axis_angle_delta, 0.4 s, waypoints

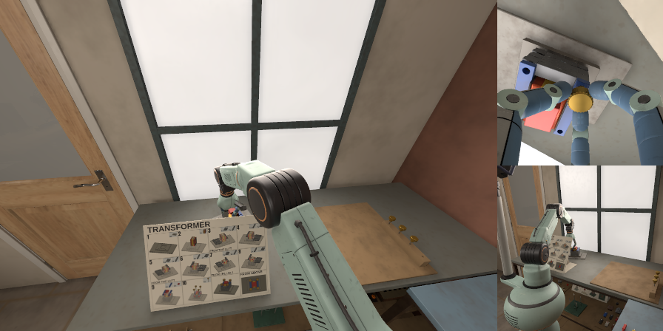R 601 219 106, 1 0 -100, -26 97 -1, 22, tips 0 -18 146, 16 10 146, -18 11 146. Base. Camera 56 198 734, 84 -11 -53, -13 -99 0

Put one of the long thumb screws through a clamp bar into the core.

position: 0.1 0.0 0.3; rotation: 0.13 0.99 -0.01 0.2; gripper: 2.7; thumb: 0.0 -0.3 0.0; index: 0.3 0.2 0.0; middle: -0.2 0.0 0.0
